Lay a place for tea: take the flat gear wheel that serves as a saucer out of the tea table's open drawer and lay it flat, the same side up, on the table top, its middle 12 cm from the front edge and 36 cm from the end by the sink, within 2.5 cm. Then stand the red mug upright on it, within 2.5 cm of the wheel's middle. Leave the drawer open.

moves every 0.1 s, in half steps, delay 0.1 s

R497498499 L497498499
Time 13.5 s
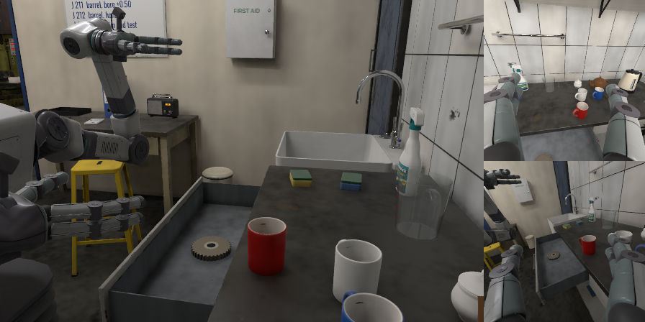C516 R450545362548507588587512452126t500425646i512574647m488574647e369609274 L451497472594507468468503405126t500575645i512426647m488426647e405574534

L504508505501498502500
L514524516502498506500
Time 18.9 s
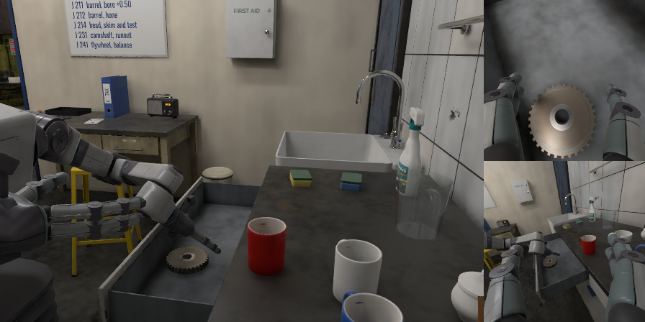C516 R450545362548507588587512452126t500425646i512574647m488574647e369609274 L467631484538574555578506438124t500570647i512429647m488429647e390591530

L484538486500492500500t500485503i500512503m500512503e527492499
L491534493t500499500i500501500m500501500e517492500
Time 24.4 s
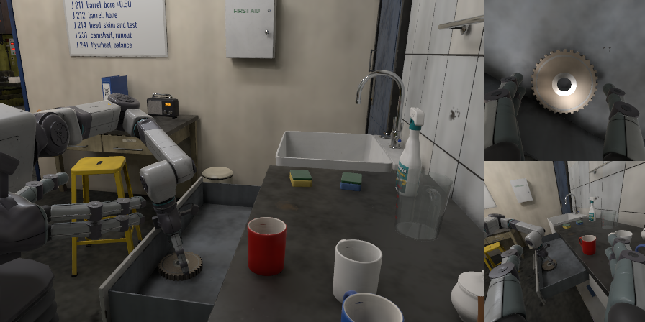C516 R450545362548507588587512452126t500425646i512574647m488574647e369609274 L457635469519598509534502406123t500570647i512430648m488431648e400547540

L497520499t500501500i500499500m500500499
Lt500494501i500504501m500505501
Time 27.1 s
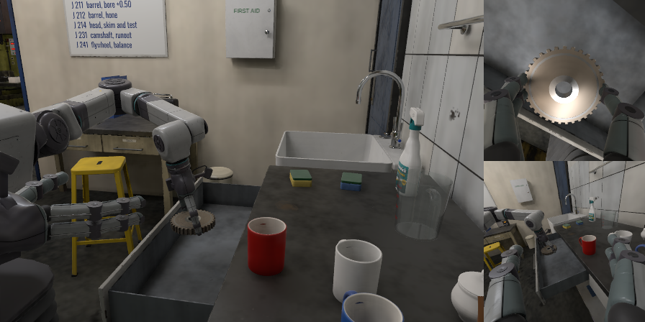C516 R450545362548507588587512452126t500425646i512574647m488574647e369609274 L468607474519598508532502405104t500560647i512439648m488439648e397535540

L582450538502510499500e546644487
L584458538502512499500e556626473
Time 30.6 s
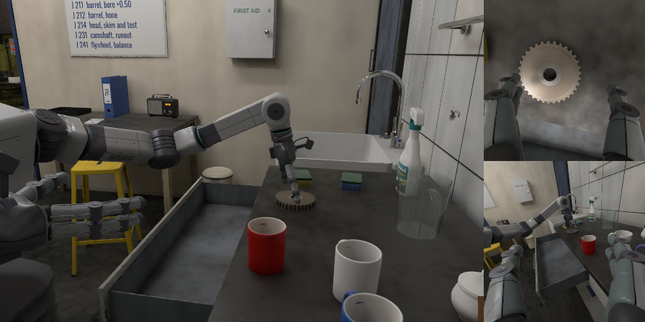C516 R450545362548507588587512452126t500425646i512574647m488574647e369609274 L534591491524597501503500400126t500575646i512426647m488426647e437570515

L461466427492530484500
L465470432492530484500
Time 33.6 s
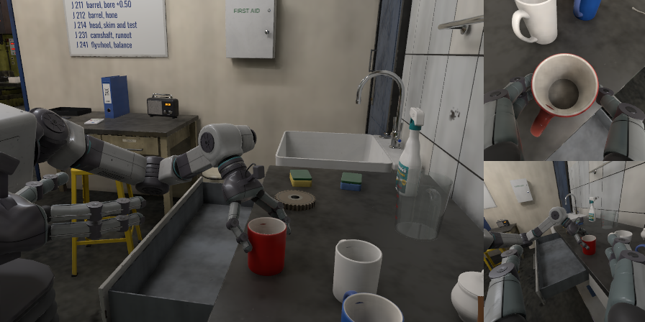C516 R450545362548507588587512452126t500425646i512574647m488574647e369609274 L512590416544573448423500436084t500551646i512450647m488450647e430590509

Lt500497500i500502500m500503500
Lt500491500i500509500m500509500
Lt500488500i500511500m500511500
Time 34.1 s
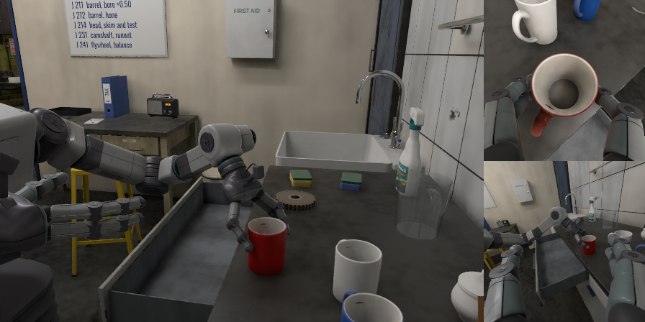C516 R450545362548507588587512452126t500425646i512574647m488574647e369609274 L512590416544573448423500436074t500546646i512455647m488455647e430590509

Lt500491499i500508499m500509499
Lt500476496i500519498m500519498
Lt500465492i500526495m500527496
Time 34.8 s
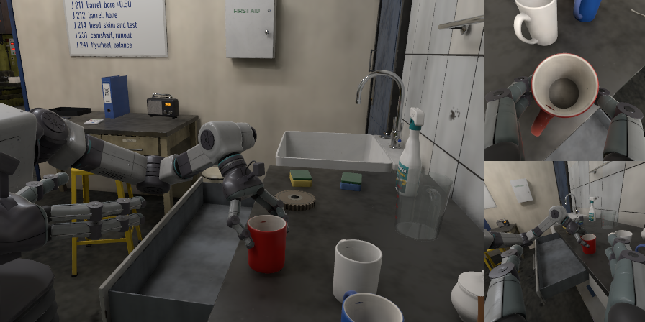C516 R450545362548507588587512452126t500425646i512574647m488574647e369609274 L512587416544573448423500436070t500544645i512457647m488457646e431589509

L496442499e524488483
L496460501
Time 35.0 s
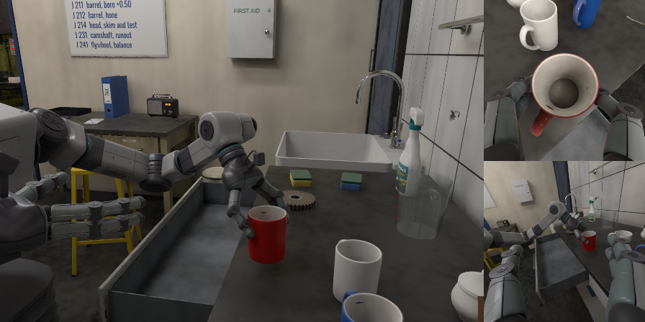C516 R450545362548507588587512452126t500425646i512574647m488574647e369609274 L512582416544573448423500436070t500544645i512457647m488457646e433587509

hold
hold
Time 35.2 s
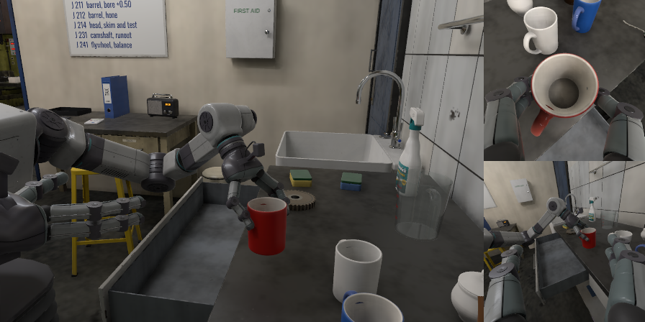C516 R450545362548507588587512452126t500425646i512574647m488574647e369609274 L512579416544573448423500436070t500544645i512457647m488457646e435586507

hold
hold
L504494524
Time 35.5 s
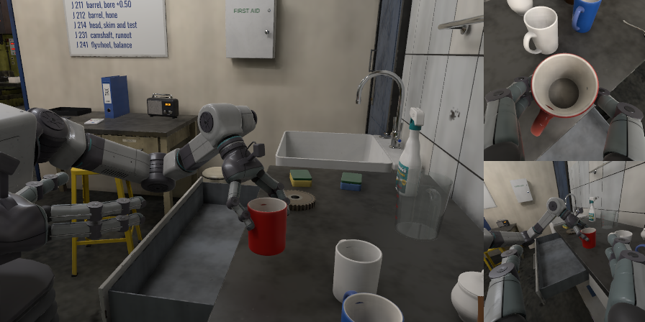C516 R450545362548507588587512452126t500425646i512574647m488574647e369609274 L512579417544573448423500436070t500544645i512457647m488457646e435587507

L513490548500498500500
L519490570500494500500
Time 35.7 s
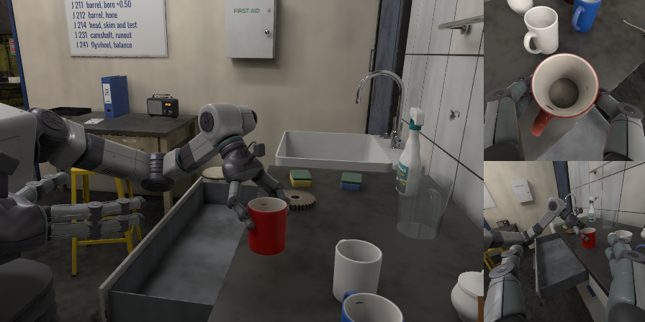C516 R450545362548507588587512452126t500425646i512574647m488574647e369609274 L512579418544573448423500436070t500544645i512457647m488457646e434586508

L520490578500488500500
L524490589500484500500
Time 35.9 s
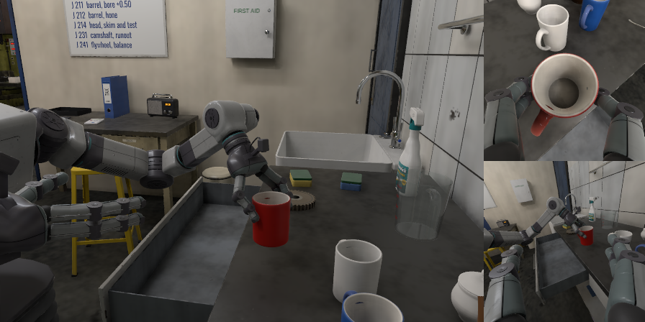C516 R450545362548507588587512452126t500425646i512574647m488574647e369609274 L515578426545573448424500435070t500544645i512457647m488457646e432585512

L527488597500482500500
L527490597500482500500e475490526
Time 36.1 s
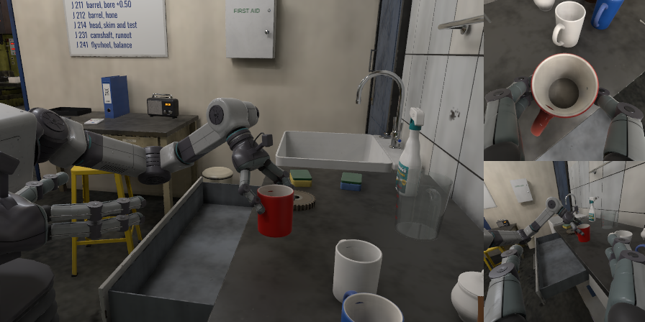C516 R450545362548507588587512452126t500425646i512574647m488574647e369609274 L518577436547573451428500430070t500544645i512457647m488457646e429583516

L526492595500480500500
L527494599500478500500
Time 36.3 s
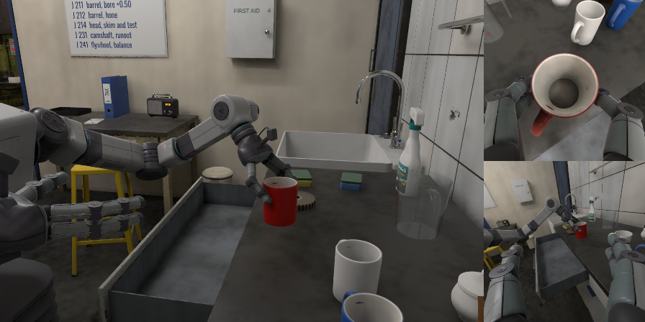C516 R450545362548507588587512452126t500425646i512574647m488574647e369609274 L522577446551573454433500426070t500544645i512457647m488457646e425581519

L527492599502478499500
L527496599502480499500
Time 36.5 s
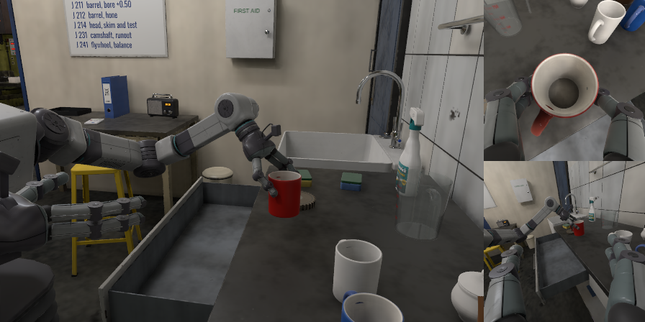C516 R450545362548507588587512452126t500425646i512574647m488574647e369609274 L525577457554573458439499420070t500544645i512457647m488457646e422579523

L527498597500482500500e485492512
L527502597500482500500
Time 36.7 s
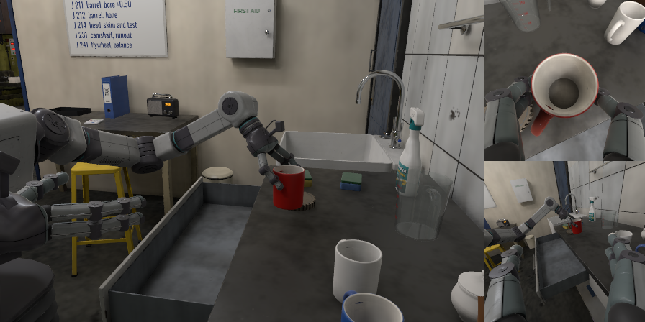C516 R450545362548507588587512452126t500425646i512574647m488574647e369609274 L529576468557573463446500416070t500544645i512457647m488457646e420577525

L525506593502484499500
L523512587502488499500
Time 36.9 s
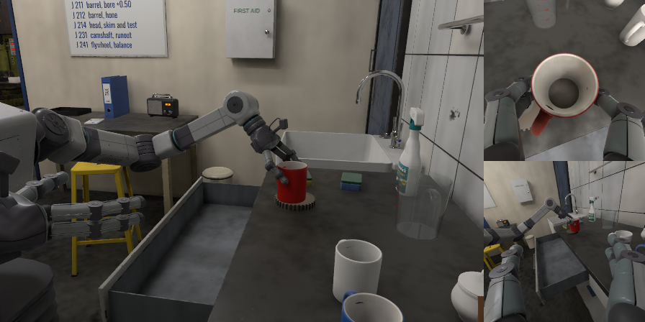C516 R450545362548507588587512452126t500425646i512574647m488574647e369609274 L532577479559573466451499413070t500544645i512457647m488457646e418576527

L518514574499492498500
L514520557
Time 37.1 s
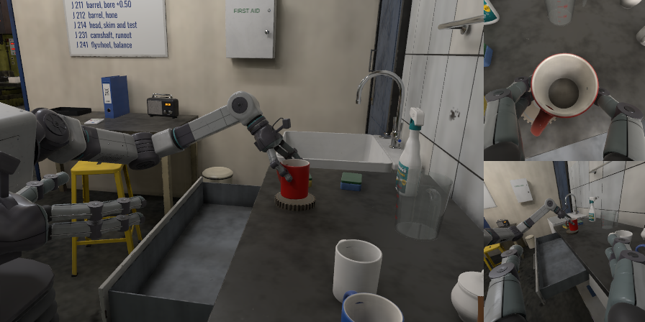C516 R450545362548507588587512452126t500425646i512574647m488574647e369609274 L535579489561573470456500410070t500544645i512457647m488457646e417575528

L509522542
L504520524
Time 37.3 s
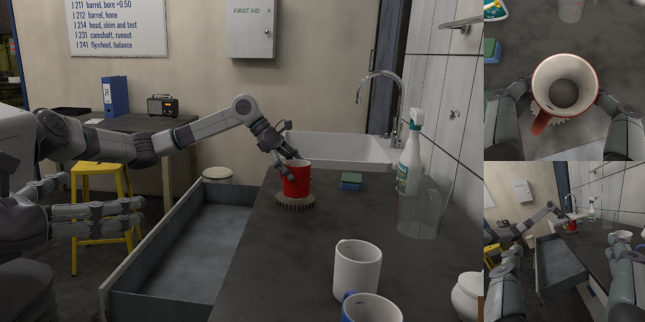C516 R450545362548507588587512452126t500425646i512574647m488574647e369609274 L537582496562573470457499410070t500544645i512457647m488457646e416575528

L501516508e504514492
L499506503
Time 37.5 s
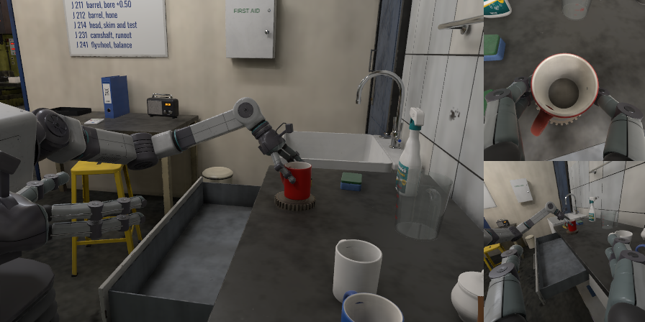C516 R450545362548507588587512452126t500425646i512574647m488574647e369609274 L538585499562573470457500410070t500544645i512457647m488457646e415576529

L496500499
hold
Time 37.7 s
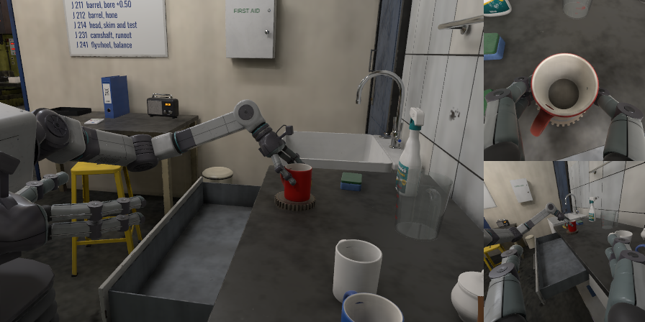C516 R450545362548507588587512452126t500425646i512574647m488574647e369609274 L539586500562573470457500410070t500544645i512457647m488457646e415577528

hold
L497502499t500472495i500523497m500523497
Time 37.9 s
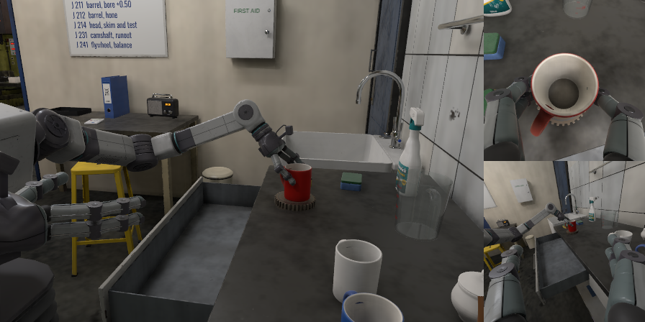C516 R450545362548507588587512452126t500425646i512574647m488574647e369609274 L539586500562573470457500410070t500544645i512457647m488457646e415577528

Lt500490500i500508500m500508500
Lt500501500i500499500m500499500
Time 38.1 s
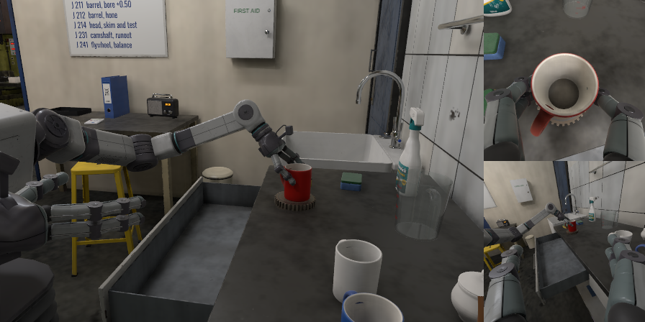C516 R450545362548507588587512452126t500425646i512574647m488574647e369609274 L539586500562573470457500410070t500544645i512457647m488457646e415577528

Lt500501500i500499500m500499500
L497500499t500501500i500498500m500498500
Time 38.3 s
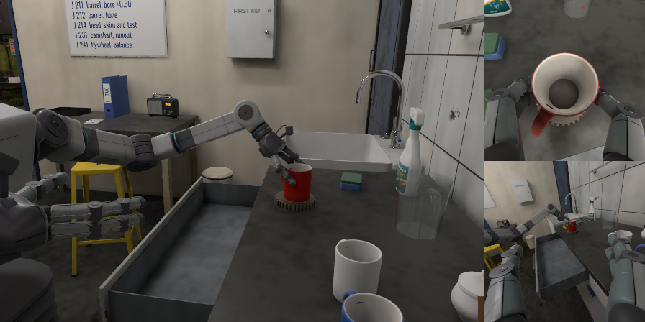C516 R450545362548507588587512452126t500425646i512574647m488574647e369609274 L539586500562573470457500410072t500546646i512456647m488456647e415577528

Lt500501500i500498500m500498500
L497496499t500505500i500495500m500495500
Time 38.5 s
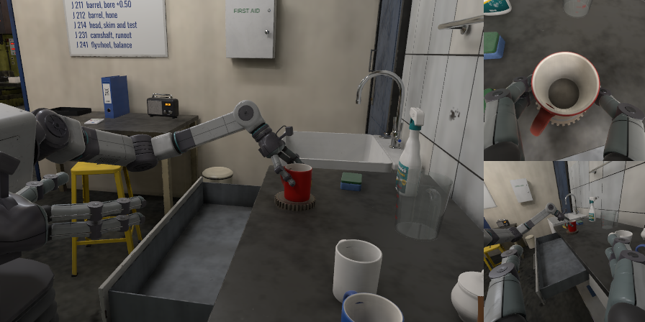C516 R450545362548507588587512452126t500425646i512574647m488574647e369609274 L539586500562573470457500410075t500547645i512455647m488455646e415577528

Lt500507500i500493500m500493500
hold
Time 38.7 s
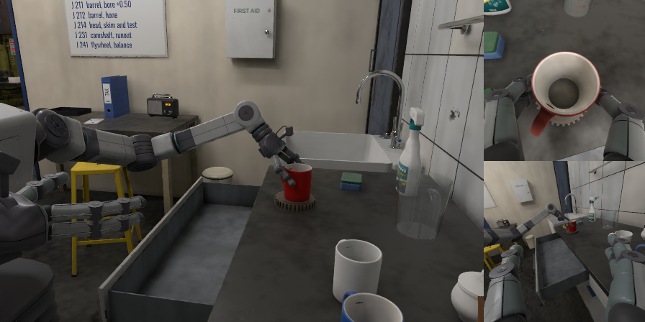C516 R450545362548507588587512452126t500425646i512574647m488574647e369609274 L539586500562573470457500410078t500549645i512453647m488453647e415577528

Lt500502500
hold
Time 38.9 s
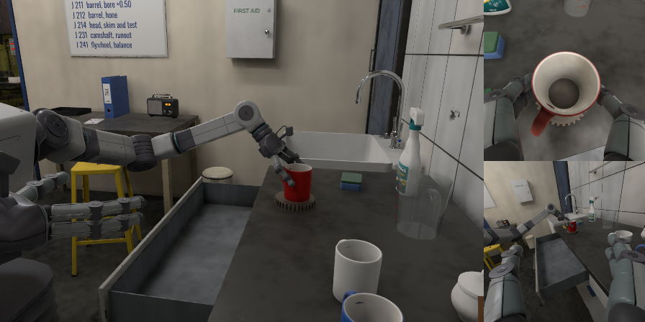C516 R450545362548507588587512452126t500425646i512574647m488574647e369609274 L539586500562573470457500410087t500553646i512449647m488449647e415577528

hold
L496494499t500502500i500498500m500498500
L486484503t500507500i500493500m500493500
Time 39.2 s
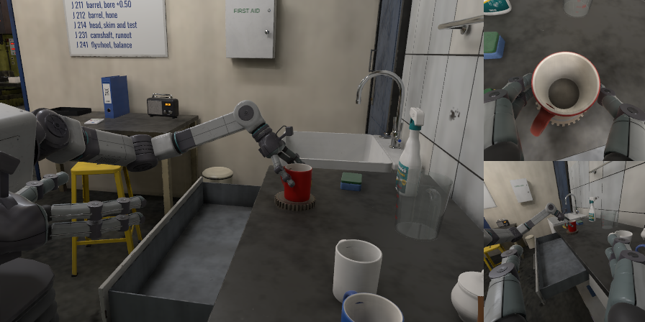C516 R450545362548507588587512452126t500425646i512574647m488574647e369609274 L539586500562573470457500410088t500553646i512448647m488448647e415577528

L477470508t500509500i500491500m500491500
L464454513
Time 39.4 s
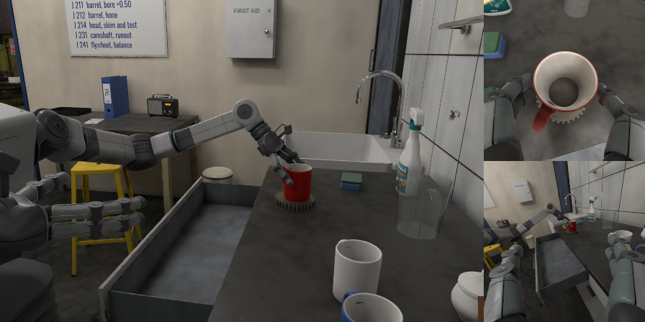C516 R450545362548507588587512452126t500425646i512574647m488574647e369609274 L537585500562573470457500410096t500557646i512444647m488444647e414577529

L455444516
L452434520
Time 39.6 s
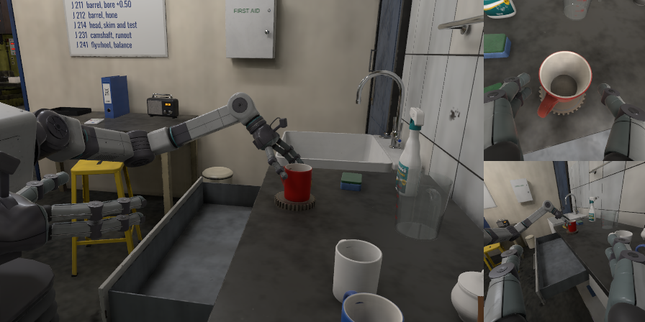C516 R450545362548507588587512452126t500425646i512574647m488574647e369609274 L533579502562573471457500410105t500562646i512440647m488440647e412574531

L449426523e481472518
L448422521e484474514
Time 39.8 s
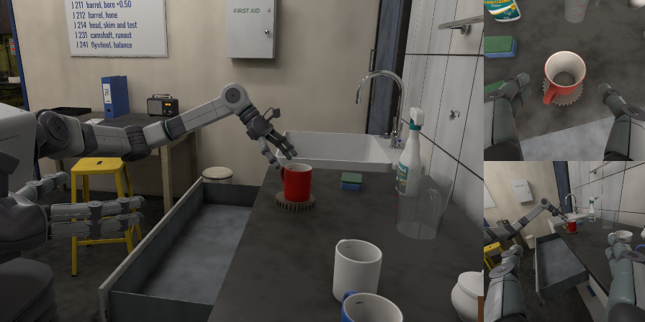C516 R450545362548507588587512452126t500425646i512574647m488574647e369609274 L528572505562573471457500410106t500562646i512439647m488439647e408571534

L450424520e487476511
L457430516e492478507
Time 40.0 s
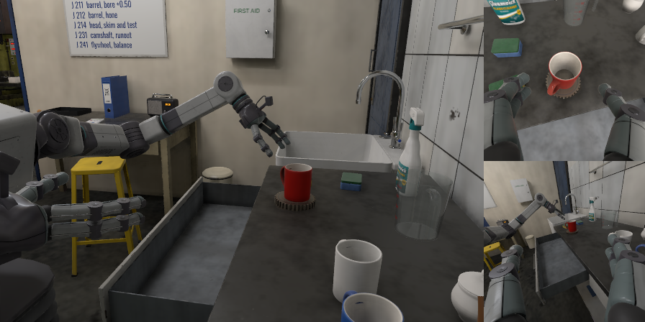C516 R450545362548507588587512452126t500425646i512574647m488574647e369609274 L523564507562573471457500410106t500562646i512439647m488439647e406568535

L464442513e496480506
L479466506e499486504
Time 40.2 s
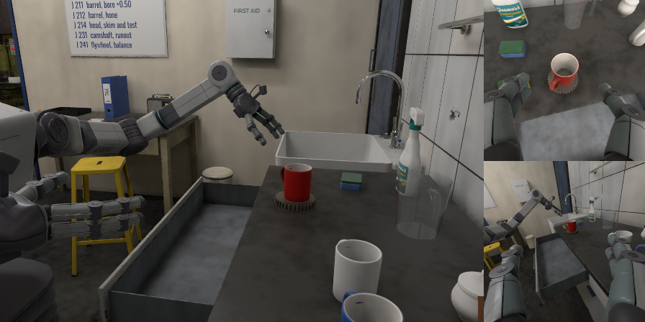C516 R450545362548507588587512452126t500425646i512574647m488574647e369609274 L519557509562573470457500410106t500562646i512439647m488439647e405566536

L492488501501500502500
hold
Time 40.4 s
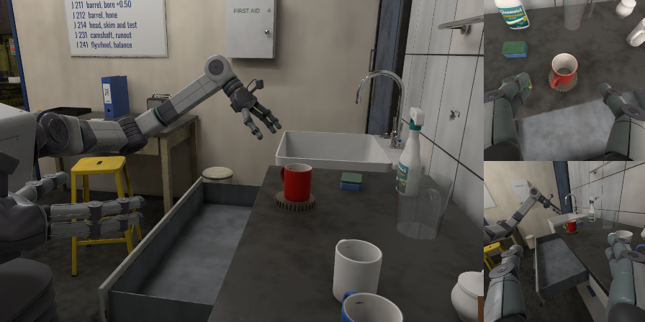C516 R450545362548507588587512452126t500425646i512574647m488574647e369609274 L517554510562573470457500410106t500562646i512439647m488439647e404565537

hold
hold
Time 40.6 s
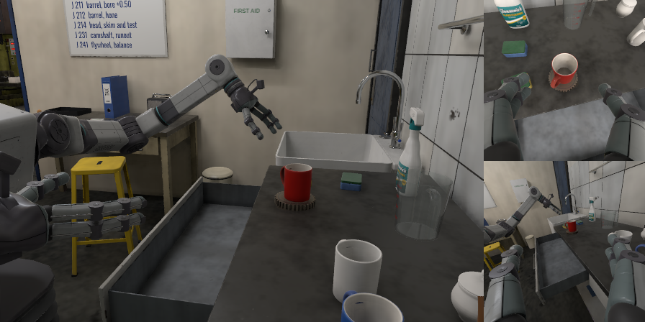C516 R451545362548507588587512452126t500425646i512574647m488574647e370609274 L518554510561573471457500410106t500562646i512439647m488439647e404565537

L495496498
L495496498
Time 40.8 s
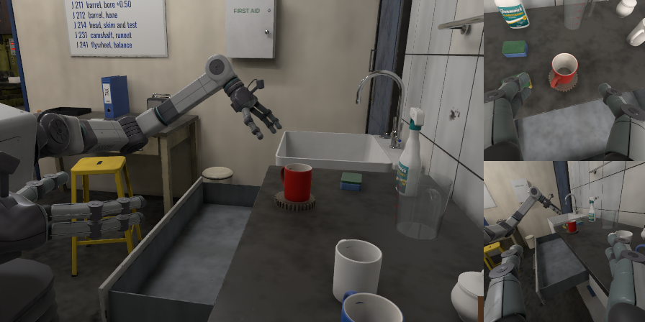C516 R450545362548507588587512452126t500425646i512574647m488574647e369609274 L517554510561573471457500410106t500562646i512439647m488439647e404565537

L492498496
hold
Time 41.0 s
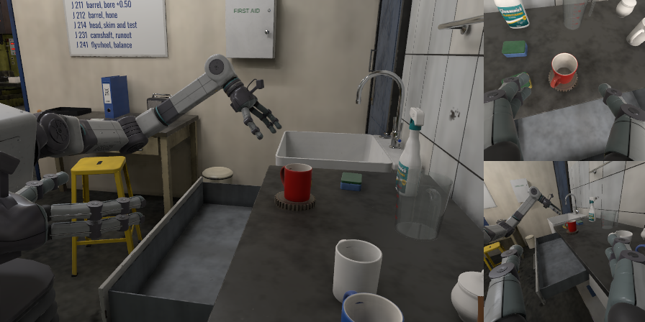C516 R450545362548507588587512452126t500425646i512574647m488574647e369609274 L517554510561573471457500410106t500562646i512439647m488439647e404565537

hold
L497496499
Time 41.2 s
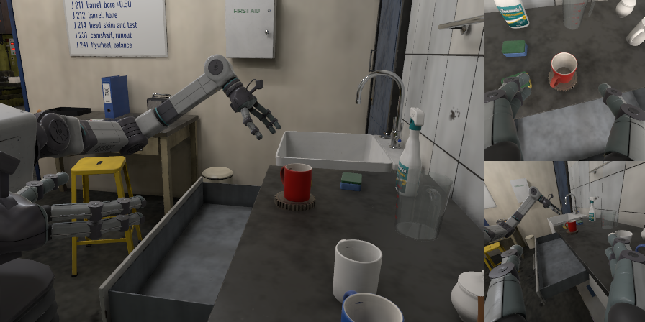C516 R450545362548507588587512452126t500425646i512574647m488574647e369609274 L517554510561573471457500410106t500562646i512439647m488439647e404565537

hold
hold
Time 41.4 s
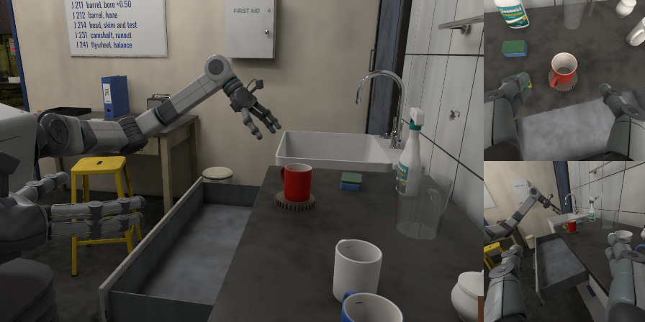C516 R450545362548507588587512452126t500425646i512574647m488574647e369609274 L517554510561573471457500410106t500562646i512439647m488439647e404565537

hold
hold
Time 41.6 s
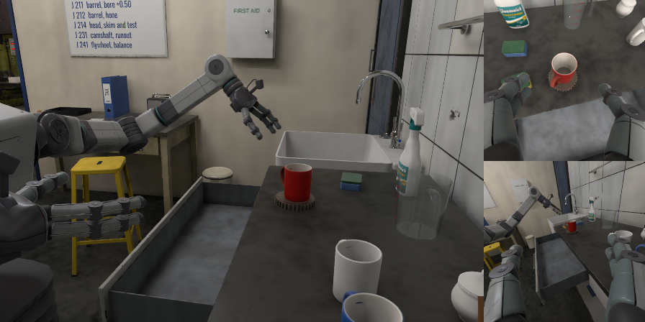C516 R450545362548507588587512452126t500425646i512574647m488574647e369609274 L517554510561573471457500410106t500562646i512439647m488439647e404565537

hold
hold
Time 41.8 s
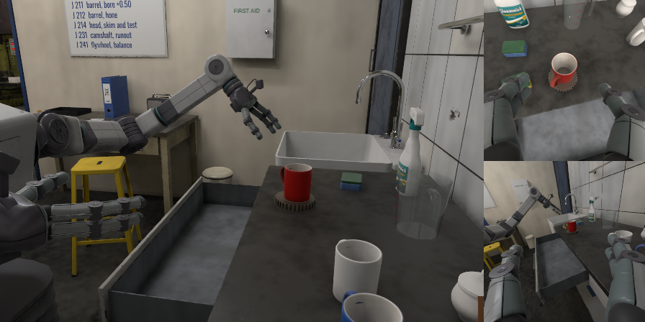C516 R450545362548507588587512452126t500425646i512574647m488574647e369609274 L517554510561573471457500410106t500562646i512439647m488439647e404565537

hold
hold
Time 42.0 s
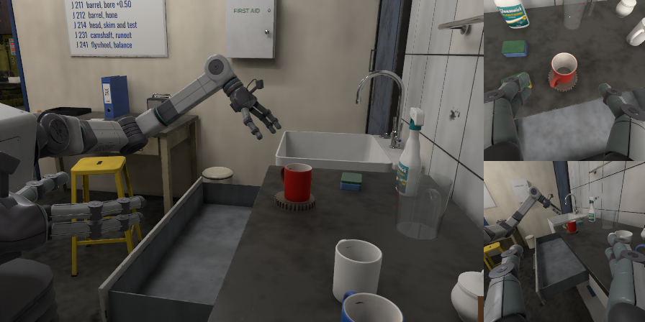C516 R450545362548507588587512452126t500425646i512574647m488574647e369609274 L517554510561573471457500410106t500562646i512439647m488439647e404565537

hold
hold
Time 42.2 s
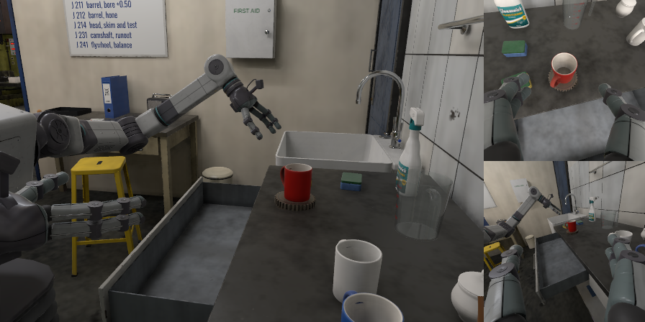C516 R450545362548507588587512452126t500425646i512574647m488574647e369609274 L517554510561573471457500410106t500562646i512439647m488439647e404565537

done
